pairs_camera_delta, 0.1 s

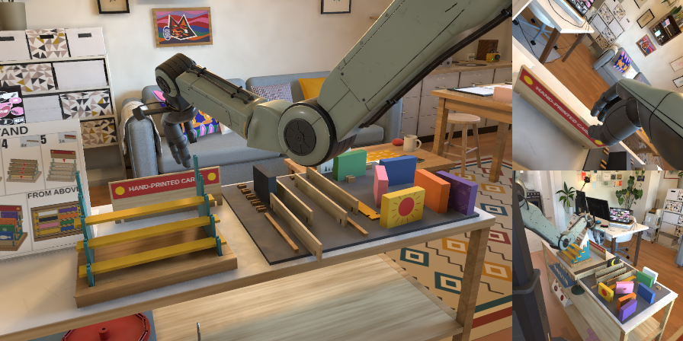R -183 -30 1017, 18 88 45, -38 -35 85, 19, tips 19 37 149, 30 75 150, 8 75 150, -13 48 80. Base. Camera 469, -4 -94 -35

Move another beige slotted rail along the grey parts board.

position x=+38 y=-13 z=+2 rotation rx=-1.6 ry=-5.7 rz=-1.7 grip=+1 thumb thumb_x=+1 thumb_y=-1 thumb_z=+0 index index_x=+0 index_y=+1 index_z=+0 middle middle_x=+0 middle_y=+1 middle_z=+0 ring ring_x=+0 ring_y=+1 ring_z=+0 | base forward=+0 left=+0 turn_left=+0.0
